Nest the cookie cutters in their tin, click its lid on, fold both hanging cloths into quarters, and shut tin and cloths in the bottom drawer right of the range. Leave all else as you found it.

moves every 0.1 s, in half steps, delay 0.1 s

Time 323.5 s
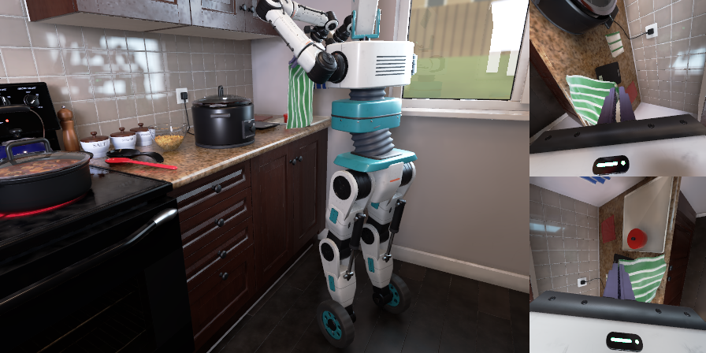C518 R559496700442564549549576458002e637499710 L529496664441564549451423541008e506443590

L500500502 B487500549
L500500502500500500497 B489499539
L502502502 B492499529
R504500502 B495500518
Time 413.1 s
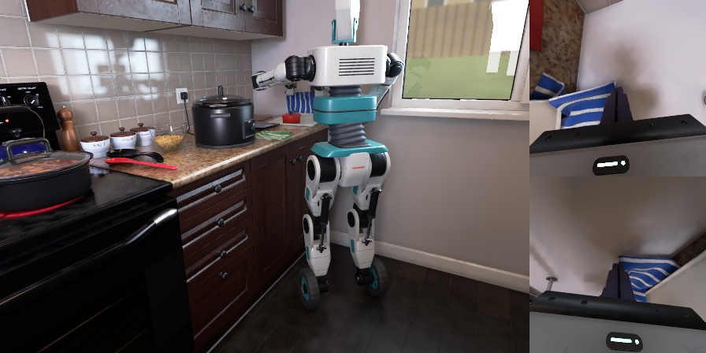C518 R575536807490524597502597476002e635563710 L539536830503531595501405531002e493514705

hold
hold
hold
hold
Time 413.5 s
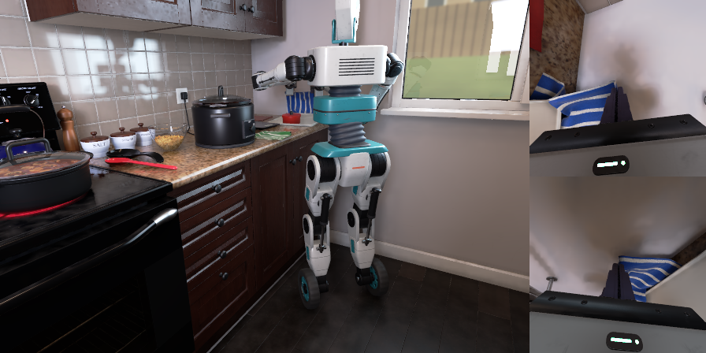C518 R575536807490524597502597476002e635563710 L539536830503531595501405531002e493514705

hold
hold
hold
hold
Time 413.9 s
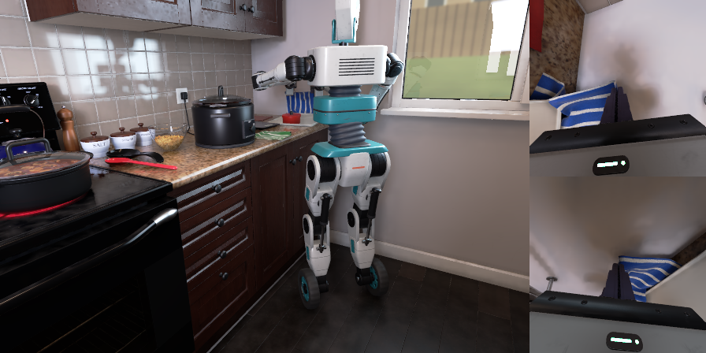C518 R575536807490524597502597476002e635563710 L539536830503531595501405531002e493514705

hold
hold
hold
hold
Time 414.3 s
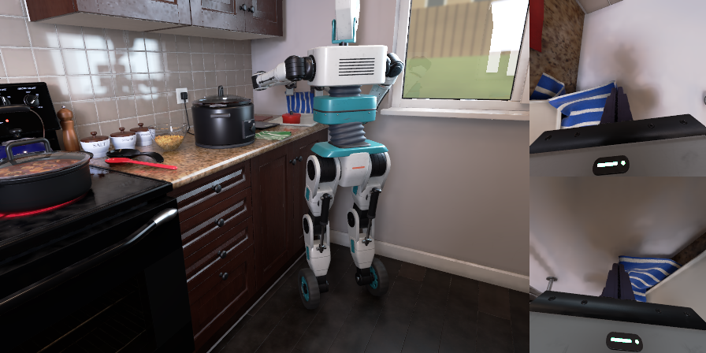C518 R575536807490524597502597476002e635563710 L539536830503531595501405531002e493514705

hold
hold
R498504498498498500500 L500498500500504500500
R494510496496496500500 L502500498500506500500
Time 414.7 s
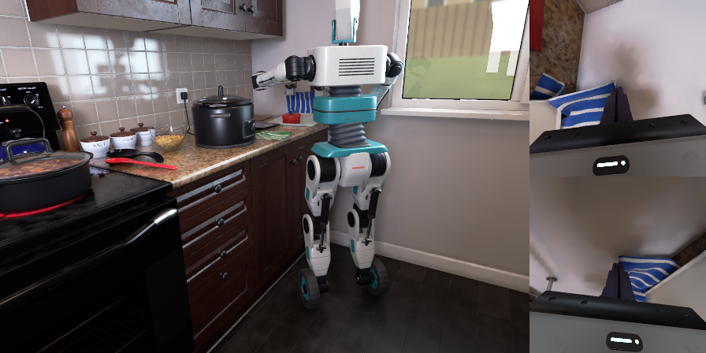C518 R575536807490525596503597475002e635563710 L539536830504532595501405532002e492514705

R488514494496494498500 L502502494500508500500
R484516493494492498500 L504502494498510502500
R484520491492492498500 L504502494498510502500
R484522491492492498500 L504502494498510500500
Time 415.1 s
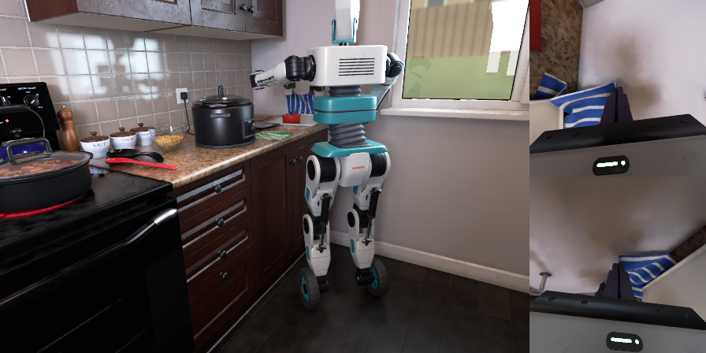C518 R573539806486528595505596472002e635563710 L539537829509533594504406533002e490513704

R482522491492490498500 L504506492496512500500
R480522491492490500500 L504504492496514502500
R482522489492490500500 L504504492498512502500
R482522489492490498500 L502504492498512500500
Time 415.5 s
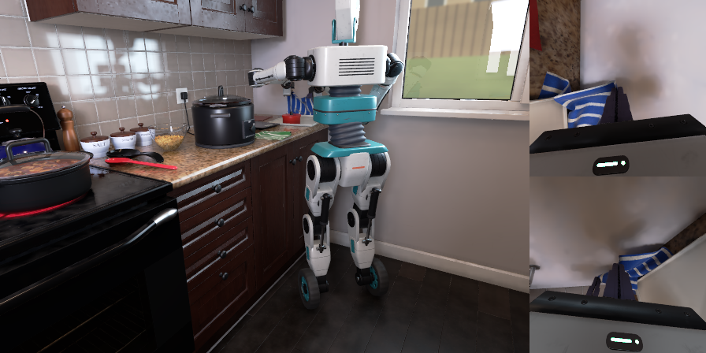C518 R569544804480534592508594467002e635563710 L540538827518536592508407535002e488510703

R482522491490490498500 L504504490498512500500
R482522491490490498500 L504506490496512502500
R482520489492492498500 L504506492496512502500
R482522489492492498500 L504506492496512500500
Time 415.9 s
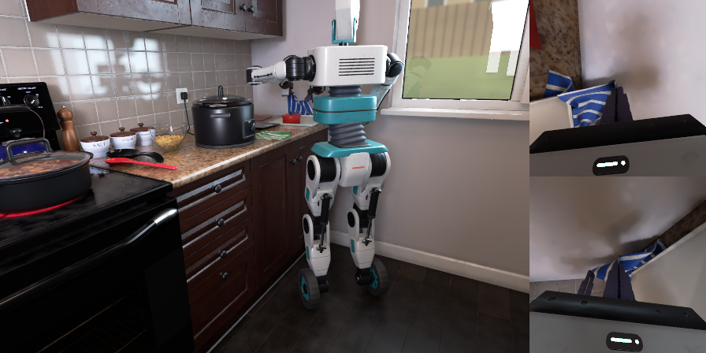C518 R565549801474540588512591461002e636563710 L541539825525538589511407536002e485507701

R482522491492490498500 L504506490496512500500
R482522491492490498500 L504504490496512502500
R482522493492490498500 L504504488496514502500
R480522493492490498500 L502504488496514502500
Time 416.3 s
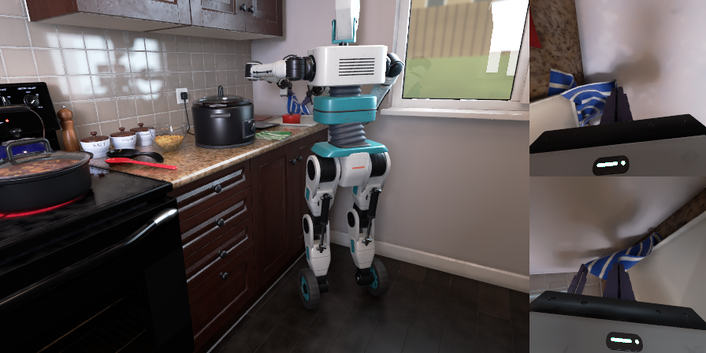C518 R561554799469546583517589457002e636563710 L542540823534540585515408537002e484501701

R482520495492490496500 L502502488496512502500e500466498
R482522495492490496500 L504500488498512502500
R482524497492490496500 L502502490498512502500
R480522497492490496500 L502502490498512502500e492512494
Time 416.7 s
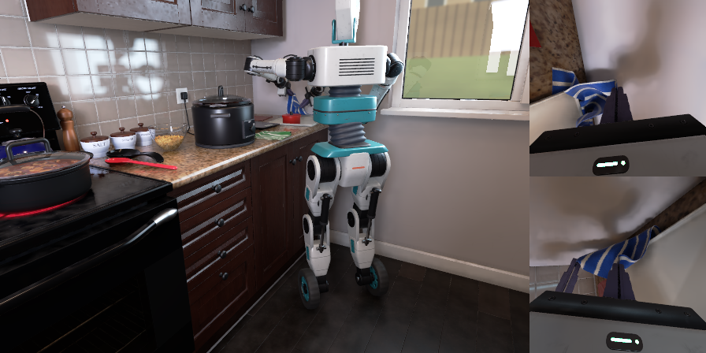C518 R556560798463552577523585453002e635562711 L543540821542543580520409537002e484495700

R480522497492492496500 L506502488498512500500
R482522497492492498500 L506500488498512500500
R482522495492490498500 L505502486498514502500
R482522497494490496500 L504500488498514502500
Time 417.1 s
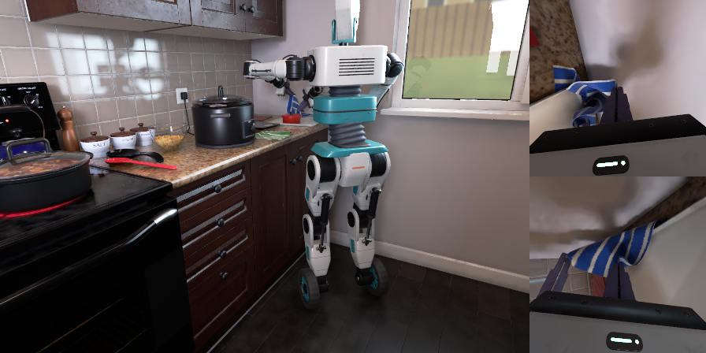C518 R553564798460557572528582450002e634561712 L544540819548544576524410537002e482499699

R482522497494490496500 L504502488498512502500
R482522497492490496500 L504502488498512502500
R482520497492492496500 L504500490498512500500
R486518497494492498500 L502500492498510500500
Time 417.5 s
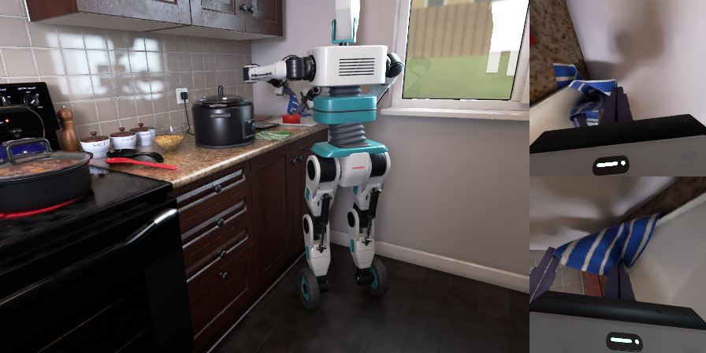C518 R548569797457562565535578448002e633559715 L545540816555546570529411536002e481505698

R490514498496494498500 L502500494498508500500
R494508498498496498500 L504500494
L502500498500502502500
R498502500
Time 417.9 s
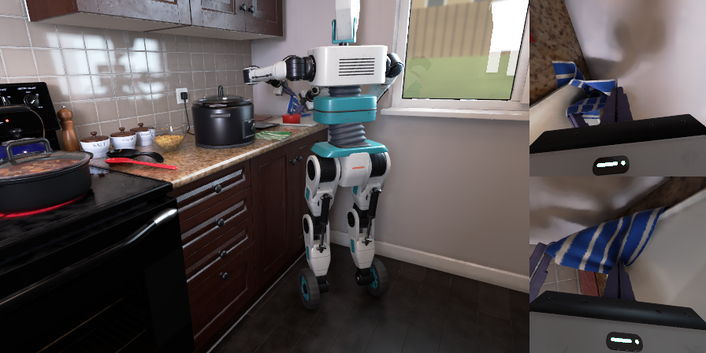C518 R546571797456564563538577448002e633559715 L545541815558547567530412536002e482506698

L500498500
hold
hold
R500504500
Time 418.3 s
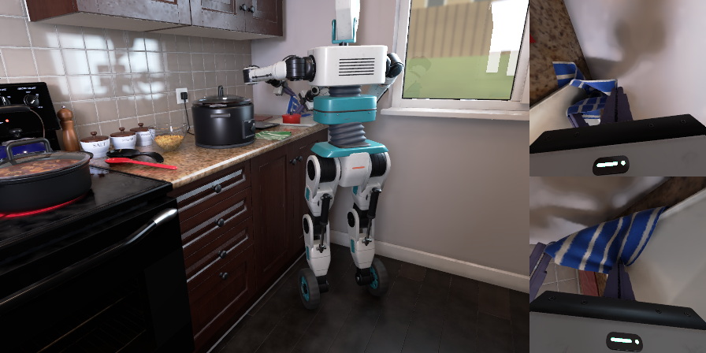C518 R546572797456564563537577448002e633559715 L545540814558547567531412535002e482506698

R500506500
R500506500
R502506500
R502508500
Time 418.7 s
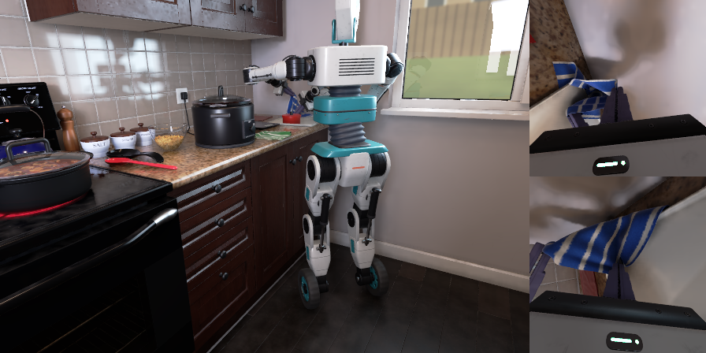C518 R546572797456564563537577448002e633559715 L545540814558547567531412535002e482506698

R500508498
R500508498
R500506500
R500508500
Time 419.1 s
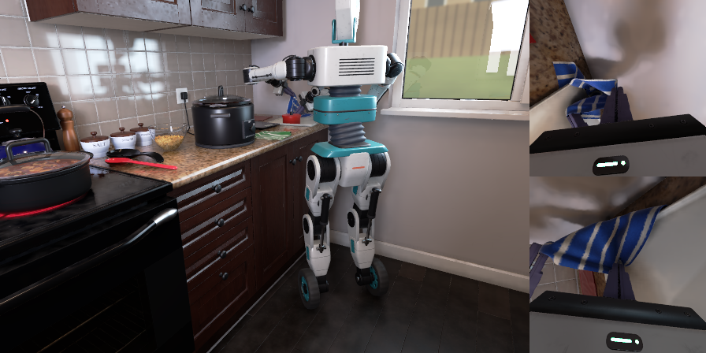C518 R546573797455564563537577448002e633559715 L545540814557547567531412535002e482506698

hold
R500510500
hold
R500510498
